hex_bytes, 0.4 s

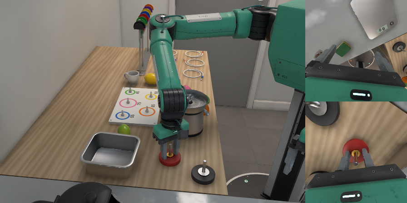R 64 650 736, 0 100 -1, -88 0 -48, 36. L 346 450 418, 0 100 0, -69 0 73, 110. Camera 1579, 0 52 86, 100 -1 0

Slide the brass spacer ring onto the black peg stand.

8017FE7CD8067FC7FFDE5800800800800800800000
